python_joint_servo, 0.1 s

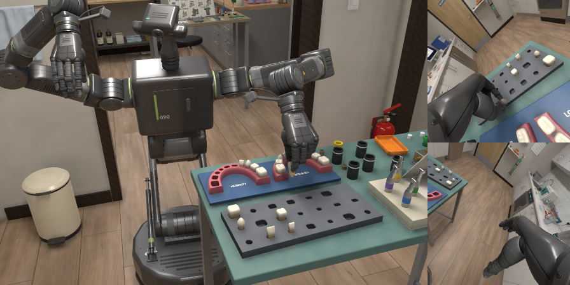R joints 153 58 -81 109 -75 107 -126, 379 -256 286, 0 0 -100, 100 0 0, 96, tips 15 -12 123, 21 106 124, 4 106 125, -13 107 122, -28 104 102. L joints 132 51 -106 95 82 -71 49, 603 274 98, 0 0 -100, -100 -7 0, 2, tips 15 -33 124, 16 -56 125, 7 -44 66, -10 -41 58, -21 -40 53. Torso joints 157. Base. Camera 1396 -35 617, -87 12 -47, 15 99 -4
right.servo_j([2.679, 1.017, -1.417, 1.907, -1.307, 1.874, -2.200])
right.gripper.move(0.096)
right.move_thumb(0.015, -0.012, 0.123)
right.move_index(0.021, 0.106, 0.124)
right.move_middle(0.004, 0.106, 0.125)
right.move_ring(-0.013, 0.107, 0.122)
right.move_little(-0.028, 0.104, 0.102)
left.servo_j([2.309, 0.896, -1.850, 1.652, 1.431, -1.240, 0.853])
left.gripper.move(0.002)
left.move_thumb(0.015, -0.033, 0.124)
left.move_index(0.016, -0.056, 0.125)
left.move_middle(0.007, -0.044, 0.066)
left.move_ring(-0.010, -0.041, 0.058)
left.move_little(-0.021, -0.040, 0.053)
torso.move(0.157)
base.move(0.000, 0.000, 0.000)

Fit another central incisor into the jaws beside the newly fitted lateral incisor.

left.servo_j([2.343, 0.912, -1.813, 1.844, 1.433, -1.295, 0.966])
left.gripper.move(0.000)
left.move_thumb(0.016, -0.044, 0.121)
left.move_index(0.018, -0.046, 0.122)
left.move_middle(0.007, -0.044, 0.064)
left.move_ring(-0.010, -0.041, 0.056)
left.move_little(-0.021, -0.041, 0.052)
